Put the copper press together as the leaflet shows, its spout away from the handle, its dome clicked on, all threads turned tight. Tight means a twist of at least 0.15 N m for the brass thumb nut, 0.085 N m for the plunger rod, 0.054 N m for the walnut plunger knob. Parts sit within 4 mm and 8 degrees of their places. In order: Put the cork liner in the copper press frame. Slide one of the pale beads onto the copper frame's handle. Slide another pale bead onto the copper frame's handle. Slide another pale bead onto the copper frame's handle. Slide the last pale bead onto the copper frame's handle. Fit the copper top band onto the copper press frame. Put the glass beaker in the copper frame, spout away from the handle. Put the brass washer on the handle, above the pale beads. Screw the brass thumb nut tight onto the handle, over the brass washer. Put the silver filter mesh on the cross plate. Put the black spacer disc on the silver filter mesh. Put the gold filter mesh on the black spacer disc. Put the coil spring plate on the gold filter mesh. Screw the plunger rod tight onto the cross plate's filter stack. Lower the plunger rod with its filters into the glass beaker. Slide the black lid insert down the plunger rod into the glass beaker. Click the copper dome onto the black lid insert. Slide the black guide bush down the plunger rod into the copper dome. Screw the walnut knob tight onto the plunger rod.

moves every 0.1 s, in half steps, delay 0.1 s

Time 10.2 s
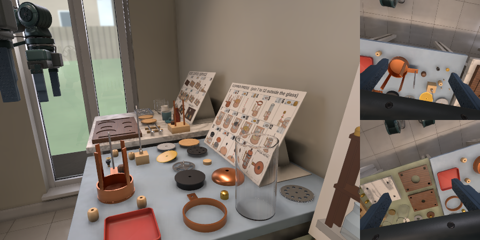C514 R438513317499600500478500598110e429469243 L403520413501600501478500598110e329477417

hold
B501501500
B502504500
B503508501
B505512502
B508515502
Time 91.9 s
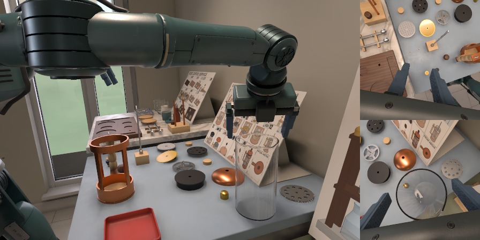C514 R538549376507586551599500487110e465495319 L429518479542590491478500402038e343485519

R501526501
R500516500
hold
hold
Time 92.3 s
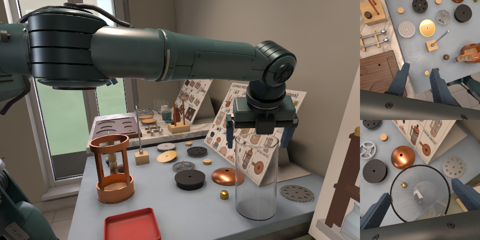C514 R538552376507586551599500487110e465496320 L429518479542590491478500402038e343485519

R499500499500500500476
hold
hold
hold
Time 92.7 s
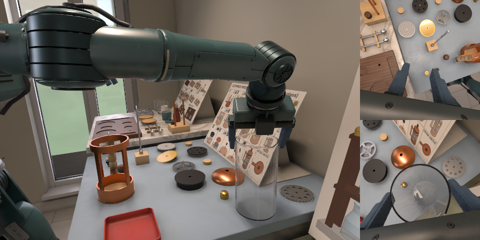C514 R538552376507586551599500487096e465496320 L429518479542590491478500402038e343485519

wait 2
R500496500
R499480501
R491456502
R466436510
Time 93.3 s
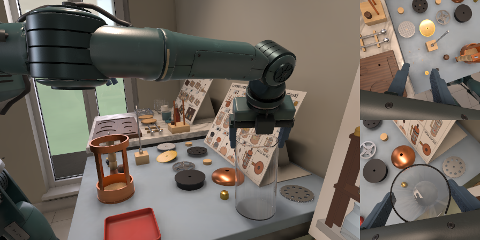C514 R538550376507586551599500487095e465494318 L429518479541591491478500402038e343485519

R437426517e483452431 Le500500500
R423424522e480452434
R420424522e477456442
R420424522e476456454
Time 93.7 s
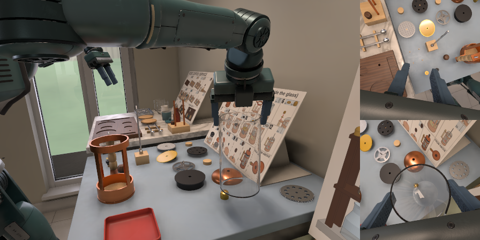C514 R522533381507586551599500486095e461484304 L429518479541591491478500402038e343485519

R420424522e478462461
R418424523500498500500e480466469
R418422523e481462477
R414432525e481466479
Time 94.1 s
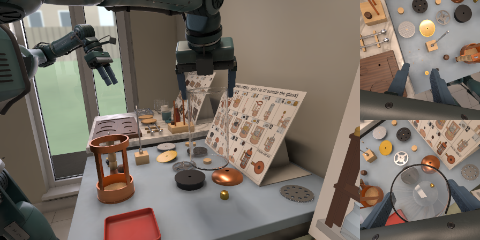C514 R507519385507586551599499487095e456476297 L429518479541591491478500402038e343485519

R411438527
R405448527
R401458528
R397472530
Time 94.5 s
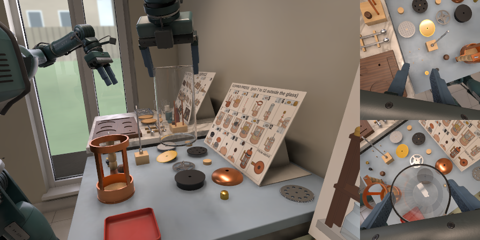C514 R487507390507586551599500487095e453470294 L429518479541590491478500402038e343485519

R395484531
R394492529e493474504
R393498531e494468511
R395502531e499468520
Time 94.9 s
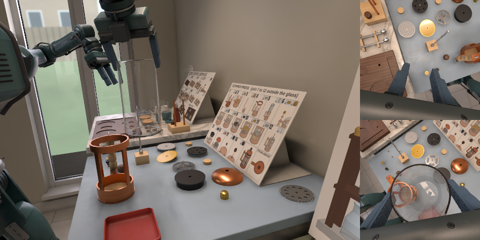C514 R464504397507586551599500487095e451464295 L429518479541591491478500402038e343485519

R400506530500498500500e502470526
R424512521
R450518513
R479512506
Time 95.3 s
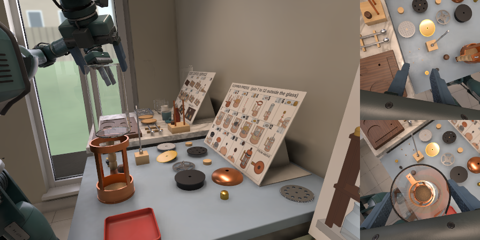C514 R444506403507586551599500488095e452460300 L429518479541590491478500402038e343486519

hold
R500498500
hold
hold
R500504500
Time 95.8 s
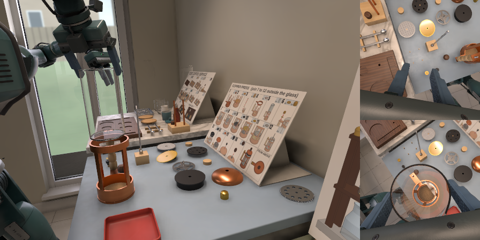C514 R444507403506586551599500488095e452460300 L429518479542590491478500402038e343485519

R500510500
R499514499
R500512500
R500510500
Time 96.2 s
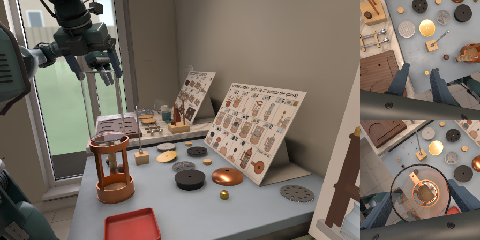C514 R444509403507586551599500488095e453461300 L429518479541590491478500402038e343486519

R500510500
R500510500
R499508499
R499504499
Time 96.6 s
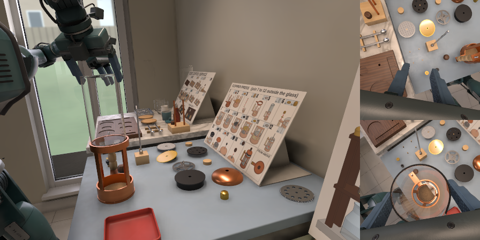C514 R444512403506586551599500488095e453462300 L429518479541590491478500402038e343486519

hold
hold
R500510500
R500522500
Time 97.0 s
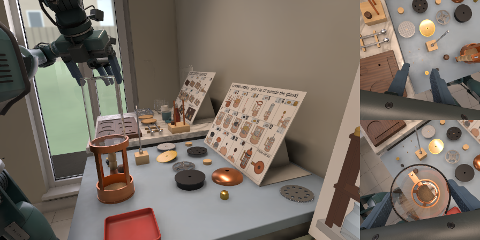C514 R444513403507586551599500488095e453462300 L429518479542590491478500402038e343486519

R500534500
R500542500
R500554500e511520506
R500562500e512522508
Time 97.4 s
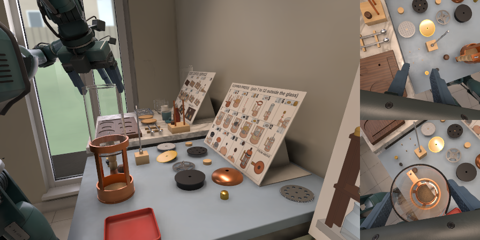C514 R444523403507586551599500488095e455466301 L429518479542590491478500402038e343485519

R500566500e514526509
R500566500e514530509
R500560500e514532506
R500552497e510526507
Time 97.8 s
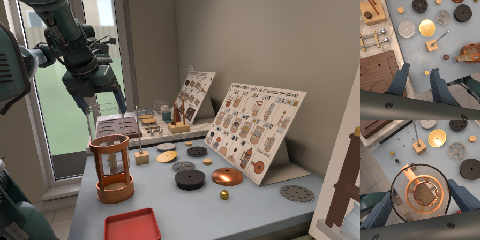C514 R444536403507586551599500488095e458473304 L429518479541591491478500402038e343485519

R500542497
R500534500500500500500
R500530500
R500526500
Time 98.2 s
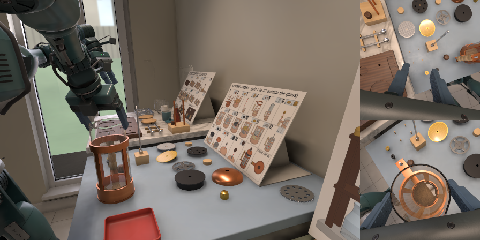C514 R444546403506586551599500488095e460478305 L429518479541590491478500402038e343485519

R500520500
R500516500
R500510500
hold
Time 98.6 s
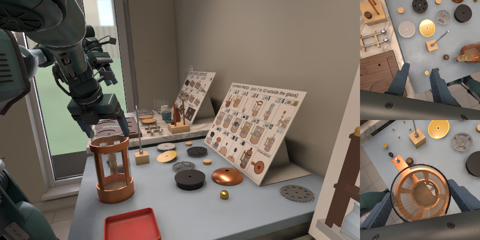C514 R444550403506586551599500488095e461480306 L429518479541590491478500402038e343485519

hold
R500502500500500500512
hold
hold
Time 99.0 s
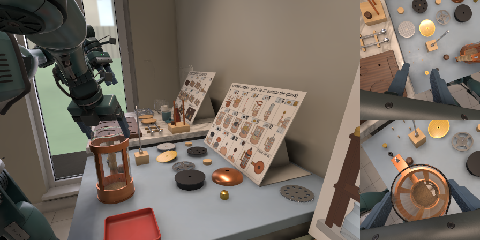C514 R444550403506586551599500488106e461480305 L429518479542590491478500402038e343485519

hold
R499488499 L499510496500506500497
R499468499e495476494 L496532490500514503500
R503450492500504500500e488464484 L494558484500526503500
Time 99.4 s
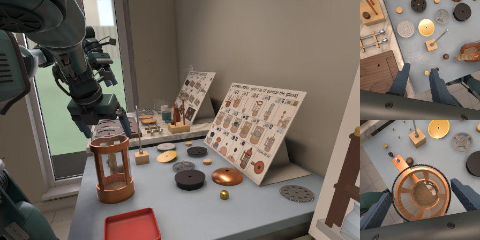C514 R444545402507586551599500488107e460478305 L429523477540591488471499404035e342486519

R509436478499512501500e477454472 L490580477500538503500
R519438456494520503500e468460451 L486594472498546504500
R529450428493524504500 L486598470497548503500
R536462410493526504500 L486598470496548498500
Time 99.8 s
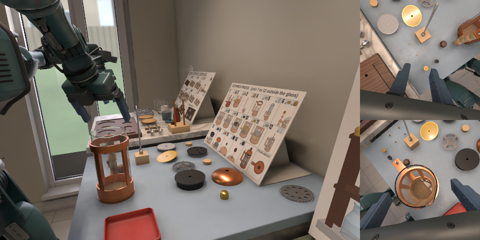C514 R448534393512587548597501475107e453471294 L427541472532592476444498417035e342489519

R539470404494526503500 L486598470494548497500
R538472405494526503500 L487596471494546497500
R538474405494528503500 L488596473493546495500
R539474404496528501500 L487596474493546493500
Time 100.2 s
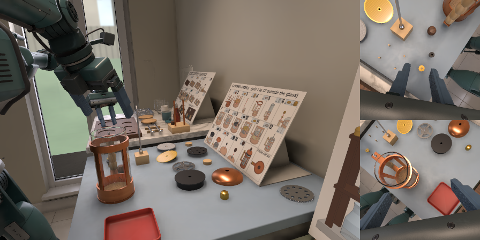C514 R457527370520589541589502454107e438476275 L424565465522589460416497445035e348490520

R541472403496526501500 L488594475492546491500
R541472403496528501500 L491582481492538491500
R539474407494528500500 L495560488493528493500
R533478418496524498500 L496536496496518496500
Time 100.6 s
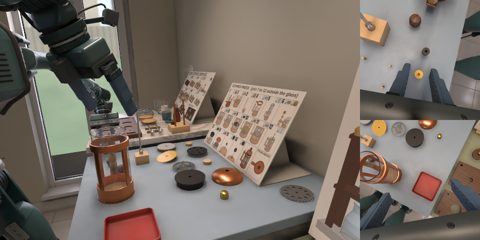C514 R464521352526590535579501439107e423484264 L422580462516586452406499467035e358493520

R525484439497516500500 L499514499
R516490464499510501500
R508496485
R503500497499502499500
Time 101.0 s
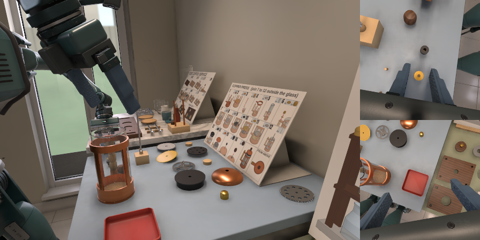C514 R468519343528590532574501432107e418487261 L422582461515586451405500470035e359494520

R500500500
hold
L499508501
L494526503
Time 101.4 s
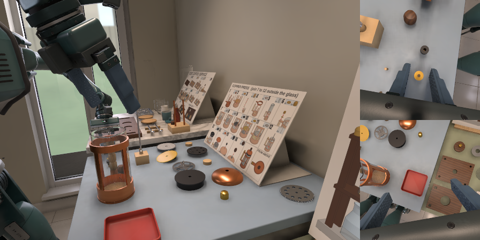C514 R468519343529590531574500432107e418487261 L422582461515586451405500470035e359494520

L493538501e501522499
L496538501
L499526501
L501512501
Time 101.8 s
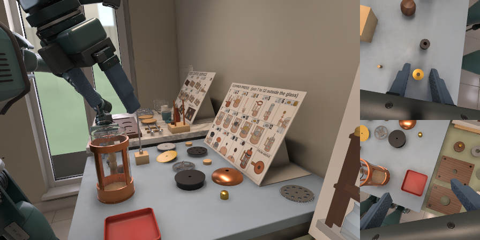C514 R468519343529590531574500432107e418487261 L421590462515586451405500470035e361498520

hold
hold
L500498500500500500480
hold
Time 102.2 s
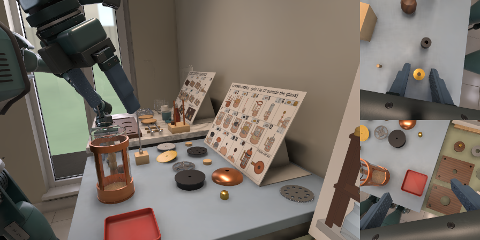C514 R468519343529590531574500432107e418487261 L421590462515586451405500470031e361498520

hold
hold
hold
hold
L500488500500500500494
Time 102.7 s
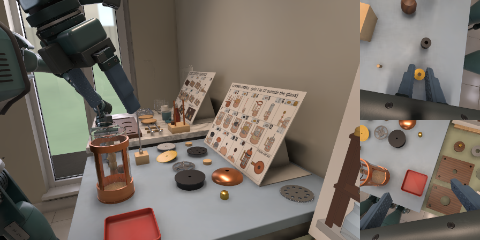C514 R468519343529590531574500432107e418487261 L421590462515586451405500470019e361498520

L501464499
L508442485
L519428458
L530424438
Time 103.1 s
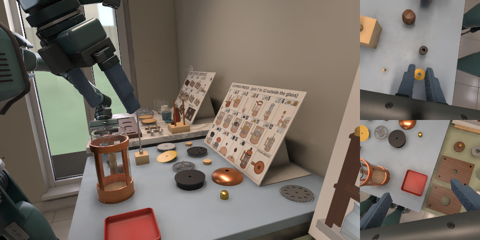C514 R468519343529590531574500432107e418487261 L423579458515586451405500470019e359495520

L533426426
L533430424
L534432422e574476489
L534434422e579472482
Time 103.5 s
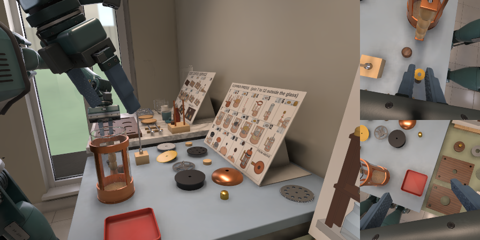C514 R468519343529590531574500432107e418487261 L430563441515586451405500470019e372491519

L536434424e577472478
L530442435e566472477
L522456450
L513474469
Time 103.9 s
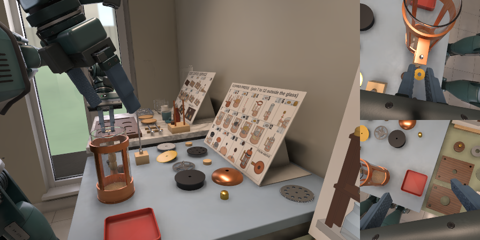C514 R468519343529590531574500432107e418487261 L437550426515586451405500470019e387485514

L506490489
hold
hold
L500500500
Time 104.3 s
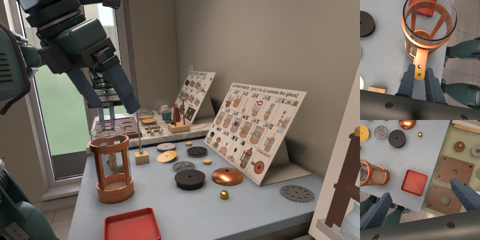C514 R468519343529590531574500432107e418487261 L437549426515585450405500470019e388485513

L502502496501500499500
L503504486
L505504482
L505502485
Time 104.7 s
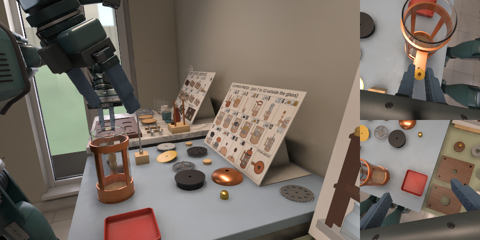C514 R468519343529590531573500432107e418487261 L438550423516586451405500470019e391485512

L503504492
L502508496
L500512500
L500514500
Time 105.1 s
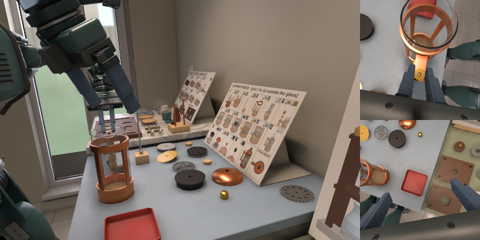C514 R468519343529590531574500432107e418487261 L438551422516586451405500470019e392486511

L500512500
hold
hold
hold
L500500500500500500513
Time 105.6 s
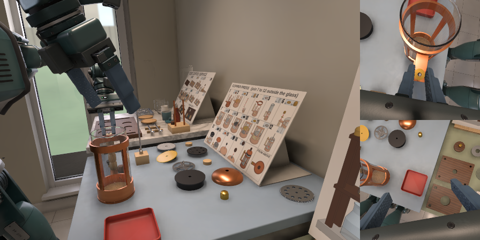C514 R468519343529590531574500432107e418487261 L438553422516586451405500470019e393486511

hold
hold
hold
R508508506499498501460 L500488500
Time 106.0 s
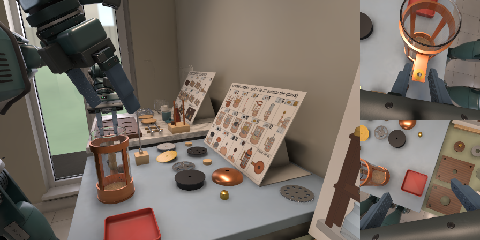C514 R468519343529590531574500432107e418487261 L438553422516586451405500470032e393486511

R519520515496496501460 L499466501501498501500
R534536528491492502460e544472522 L498446518503486503500
R546552542490488504460e564462537 L495434545507468507500
R556560549487486504460e577460551 L490436572509456510500
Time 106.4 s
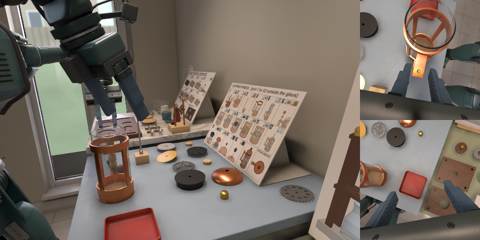C514 R475526349525593528577498437075e427481266 L438542426519587455409499459032e387481513

R557564551487486504465 L488446590511452509500
R559564552487486504500 L486452597508450506500
R559564552488486505500 L484456601507448505500
R559566552488484505500 L484456604507448505500
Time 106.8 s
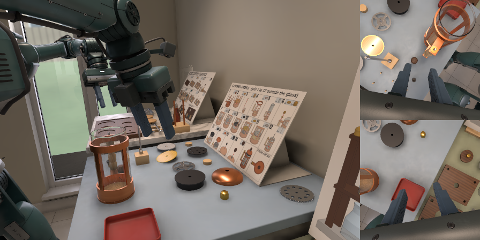C514 R487541360519596521584495446040e445476281 L434531447529591469431498428032e368479519

R557566551488484505500 L486456603506450503500
R559564552488484505500 L484456601504450499500
R559564552488486505500 L486458600503450497500
R559564552488486505500e548522597 L486464589503456497500
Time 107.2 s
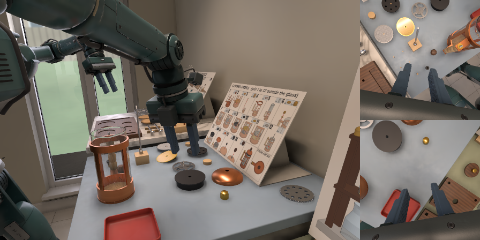C514 R500555371512598514590495456040e458480300 L431522469538591484462500408032e349483520

R559564552490484507500 L491472568500466497500
R557564551490484507500 L495484539500480497500
R557568548490484507500 L499494517
R555568545491486505500
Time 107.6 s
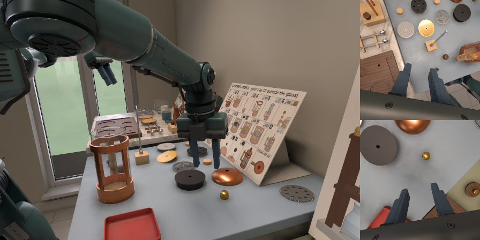C514 R512569382506600506595497468040e466488322 L429518478542590491478500403032e343486519

R548568540491486505500
R537562534493488507500 L500500500
R523552522494490505500
R512540510497494503500
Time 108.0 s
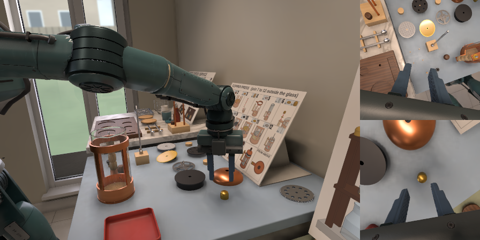C514 R521583389500600501597500477040e465502344 L429518479541591491478501403032e343486519

R506522503
R501506501500498500500
hold
hold
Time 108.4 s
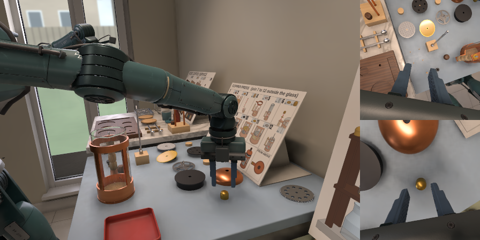C514 R521585389500600500598500479040e464504347 L429518479541591491478501403032e343486519

R501512499
R503524494
R500532497
R500530500
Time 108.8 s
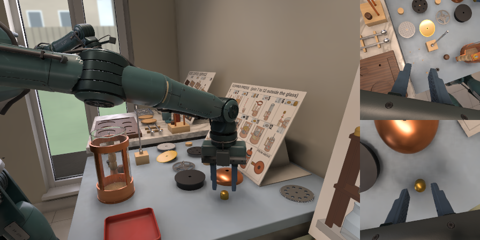C514 R521590389500600501598500479040e463508349 L429518479541591491478501403032e343486519

R500528500
R500522500499500499472
R500512500
R500504500
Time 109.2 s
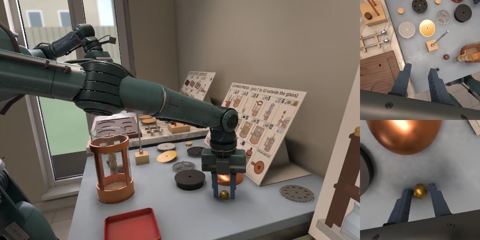C514 R521594389501600500598499478025e461511352 L429518479541591491478501403032e343486519

hold
hold
hold
R499498501
R493480504500496500500
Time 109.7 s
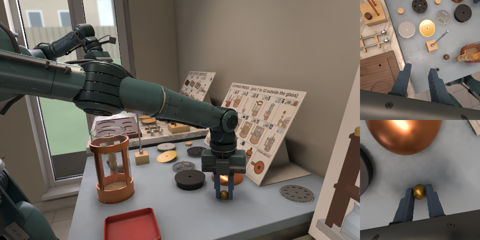C514 R521593389500600500598500479022e461511352 L429518479541591491478501403032e343486519

R486458508500488500500
R467438517500464500500
R447430525500440500500
R438424527500430500500
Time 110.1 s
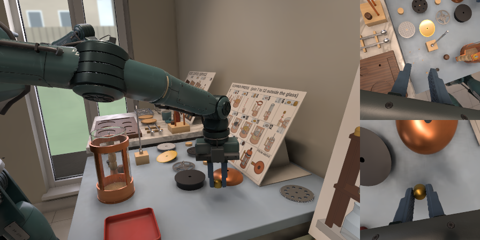C514 R512580393501600500599499511022e465500341 L429518479541591491478500403032e343486519

R438424527500428500500
R439426529499428501500
R438426530499428501500
R438426530500428503500e499450493
